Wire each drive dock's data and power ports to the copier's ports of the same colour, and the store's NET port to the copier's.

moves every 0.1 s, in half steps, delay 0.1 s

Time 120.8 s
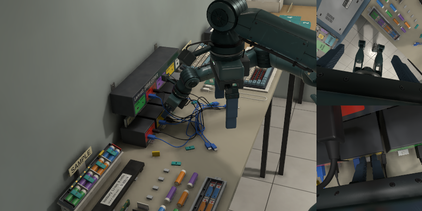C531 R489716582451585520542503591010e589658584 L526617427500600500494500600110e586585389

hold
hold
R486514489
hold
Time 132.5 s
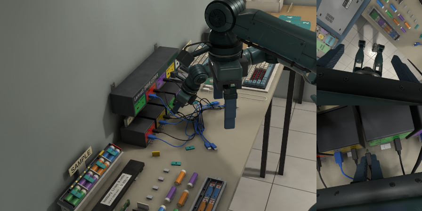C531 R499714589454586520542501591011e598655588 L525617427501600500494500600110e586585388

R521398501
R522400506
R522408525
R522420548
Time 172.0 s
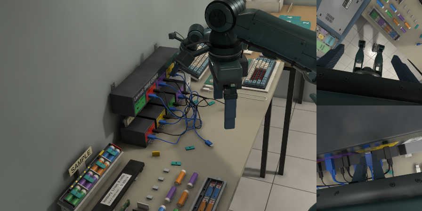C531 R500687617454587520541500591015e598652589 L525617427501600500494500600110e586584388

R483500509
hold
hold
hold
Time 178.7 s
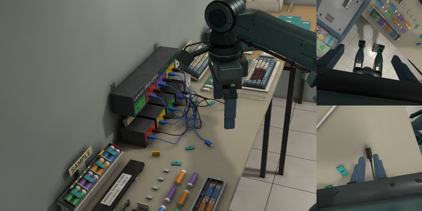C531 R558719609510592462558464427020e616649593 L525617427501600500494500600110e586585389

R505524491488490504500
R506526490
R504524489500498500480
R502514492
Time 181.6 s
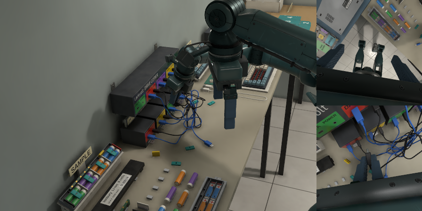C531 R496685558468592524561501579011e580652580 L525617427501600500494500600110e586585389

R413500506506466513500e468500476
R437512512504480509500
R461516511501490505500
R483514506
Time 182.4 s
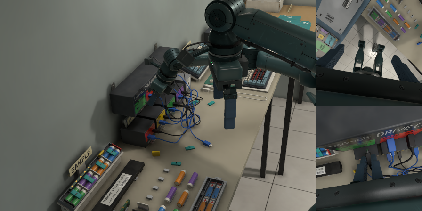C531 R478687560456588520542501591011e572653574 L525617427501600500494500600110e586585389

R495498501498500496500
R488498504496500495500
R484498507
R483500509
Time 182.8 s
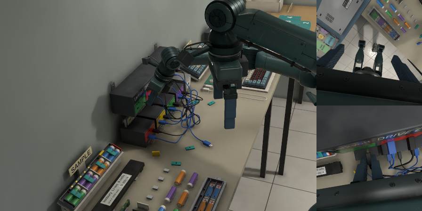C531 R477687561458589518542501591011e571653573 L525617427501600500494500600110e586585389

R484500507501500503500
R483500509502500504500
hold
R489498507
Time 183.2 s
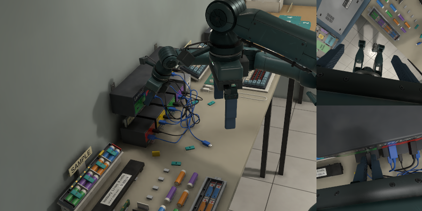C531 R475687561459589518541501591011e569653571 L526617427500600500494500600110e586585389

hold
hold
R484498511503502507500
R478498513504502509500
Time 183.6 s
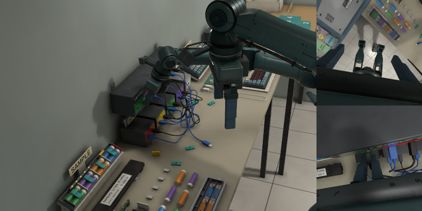C531 R474687561459589518541501591011e568653571 L526617427500600500494500600110e586585389

R481498512
hold
hold
R493498508500500504500
R503498502499500502500
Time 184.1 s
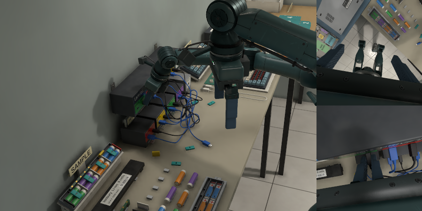C531 R474687562459589518542501591011e568653570 L526617427500600501494499600110e586585389

hold
R504498500502502501500
hold
hold
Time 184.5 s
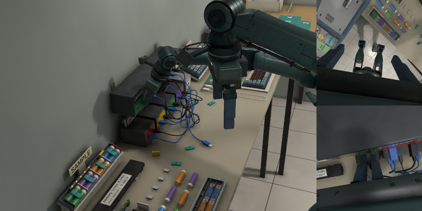C531 R474687562458589518541502591011e568653571 L525617427501600500494500600110e586585389

R503498502501500498510
R503498502501500498509
hold
hold
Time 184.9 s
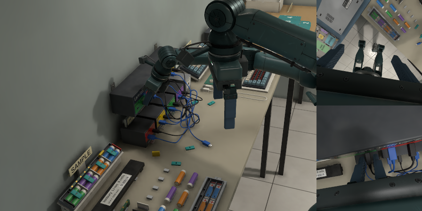C531 R474686562458589518541501591020e569653571 L525617427501600500494500600110e586585389

R500500500
R501488498
R504478498
R504474498
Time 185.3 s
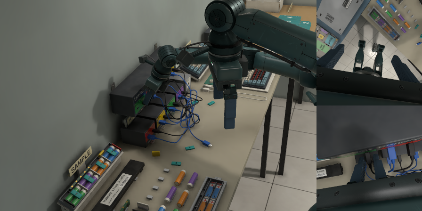C531 R474685562459589518542501591020e569652571 L525617427501600500494500600110e586585389

R505478499499500502504
R522486490
R544496482500498500500
R565500473501488498500
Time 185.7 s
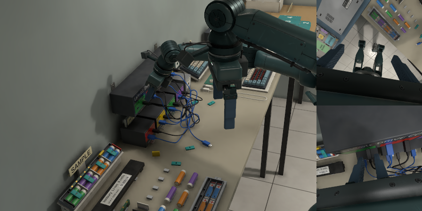C531 R478681560458589518541501591024e570651572 L525617427501600500494500600110e586585389

R577502469499474497500
R571508470499456497500
R558516476499442497500
R545520483499436495500e552496531
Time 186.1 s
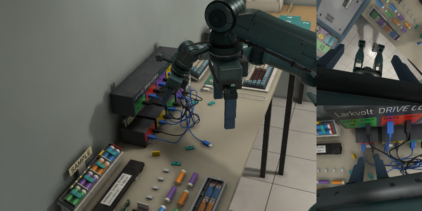C531 R492682554456589508519500598024e581652580 L525617427501600500494500600110e586585389

R540522484499434495500
R537522485500434496500
R536520487500434496500
R535518488502434497500
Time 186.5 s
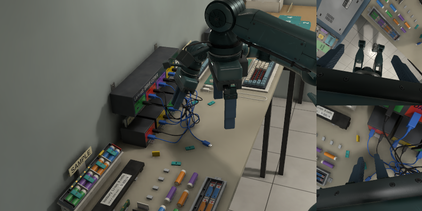C531 R501687551459591488472500596024e590652586 L525617427501600500494500600110e586585388

R535518488501434498500
R535518488501436498500
R534518490502434497500
R533520492504434498500
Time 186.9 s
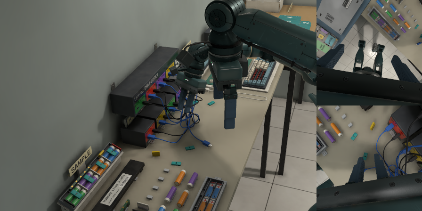C531 R508691548470591472431500573024e594653587 L525617427501600500494500600110e586585388

R533522492504434498500
R532524493504434498500
R528526496503434499500
R527530498504434500500
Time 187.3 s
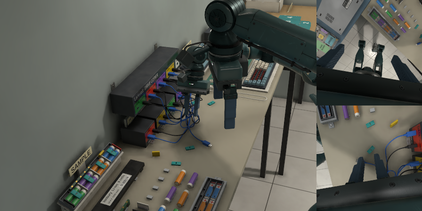C531 R515695546487593465406500533024e594654587 L525617427501600500494500600110e586585388

R524532498504434500500e484504493
R523536500504436500500
R521538503504434500500
R521540503504434500500
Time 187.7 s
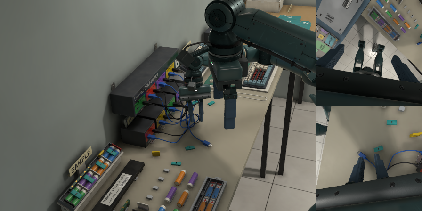C531 R520702546504594465401499486024e591656586 L525617427501600500494500600110e586585388

R521542503503436502500
R523546504503438502500
R522546506503442502500
R519536504502456501500
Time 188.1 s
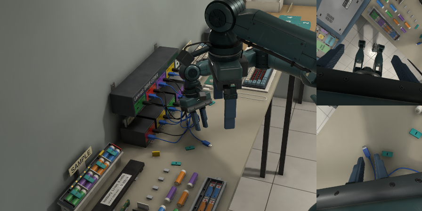C531 R524712547517595473418499443024e587659584 L525617427501600500494500600110e586585388

R512526503502472501500
R506514501500486500500
R503506499
hold
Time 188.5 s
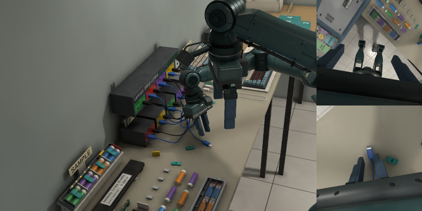C531 R527717547521595477430499429024e587660583 L525617427501600500494500600110e586585388

hold
R502512497497504498500
R504526493496506495500
R507534492494506494500
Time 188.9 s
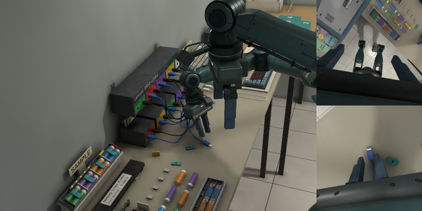C531 R527718547522594476428499430024e587661583 L525617427501600500494500600110e586585388

R506530494493504496500
R502526497497502498500
R499524497e495500497
R501522498
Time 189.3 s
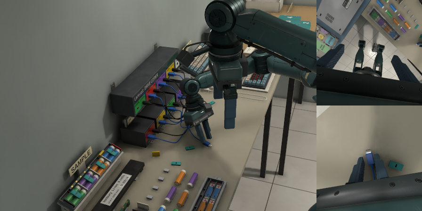C531 R528725546524593472427499432024e587663582 L525617427501600500494500600110e586585388

R500516500
R500512500
hold
hold
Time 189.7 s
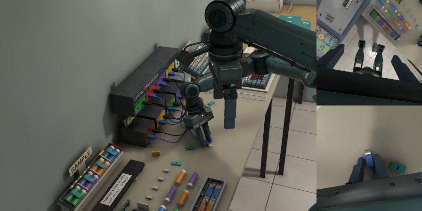C531 R528728546524593472427499432024e586663582 L525617427501600500494500600110e586584388

R499498502500500500476
hold
R500500500
hold
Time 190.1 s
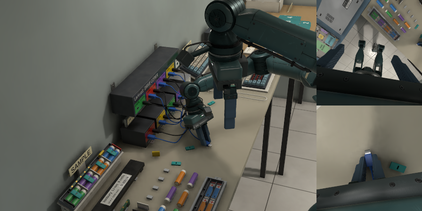C531 R528728546524593473427499432015e586663582 L525617427501600500494500600110e586584388

hold
hold
R498480499500502500500
R497458498500508500500
R491436495500528500500
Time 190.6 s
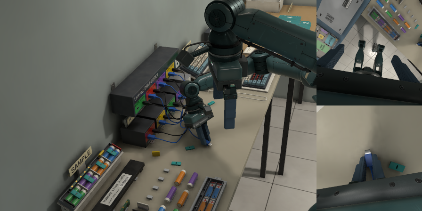C531 R527725546524593472426499433015e586663582 L525617427501600500494500600110e586584388

R488426493500546500500
R484428493500558500500
R478438489498562499500
R474448489498562499500
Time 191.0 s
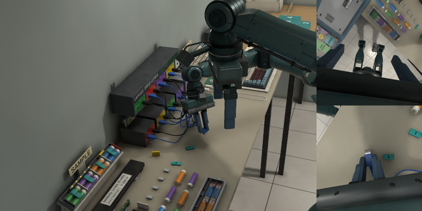C531 R525710544513593466408498461015e589659585 L525617427501600500494500600110e586584388

R469452489498562499500
R467456489500562500500
R466460491500564500500
R466462491500564500500
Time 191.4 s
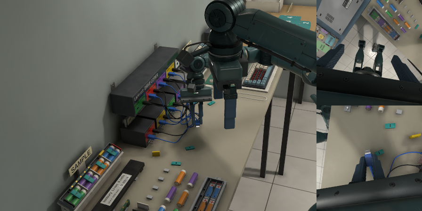C531 R518701542497593463400499506015e591656586 L525617427501600500494500600110e586584388

R465466493500564500500
R462472494500562500500e496486500
R458474496499564502500
R456476499499564502500
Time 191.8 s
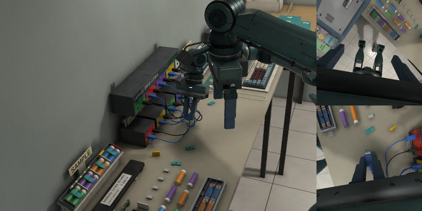C531 R510694541480593468413499550015e591654586 L525617427501600500494500600110e586585388

R455480501498562499500
R454482503498564499500
R454482503500564500500
R453484505500564500500
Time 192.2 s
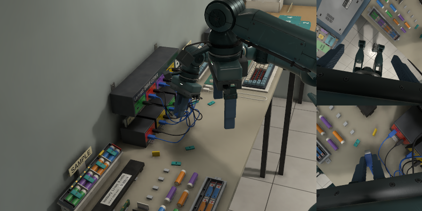C531 R501689541468592479445500583015e587653584 L525617427501600500494500600110e586585389

R452484506500562500500
R450484510500564500500
R448486513499564502500
R446486517499564502500
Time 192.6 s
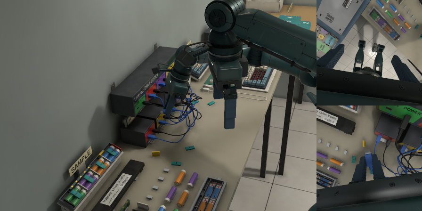C531 R491686543462592495487500599015e579653579 L525617427501600500494500600110e586585389

R444490520500562500500e452488460
R441494525500560500500e448484455
R441502525500552500500 Le500504500
R453512521500534500500
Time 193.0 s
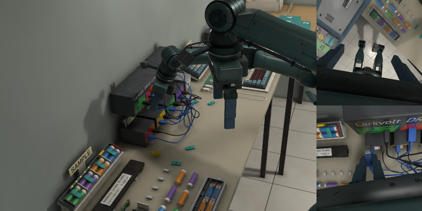C531 R479685548464593511531501595015e568651571 L525617427501600500494500600110e586585388

R468518514502518501500
R486518508
hold
hold
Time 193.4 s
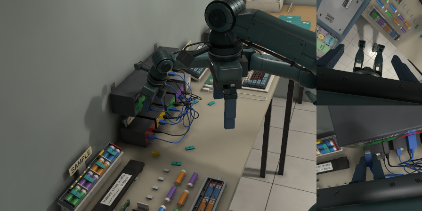C531 R473688551465592516542500591015e563651565 L525617427501600500494500600110e586585388

hold
R492500502498500499500
R484502504497500498500
R481502505
R483502506
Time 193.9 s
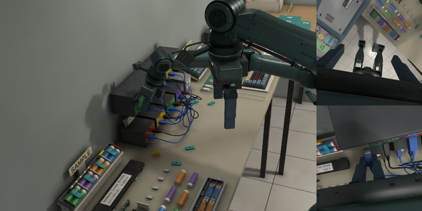C531 R472688551466593515542501591015e562651564 L525617427501600500494500600110e586585388

R482502508501500503500
R480502509501500505500
R482502508
hold
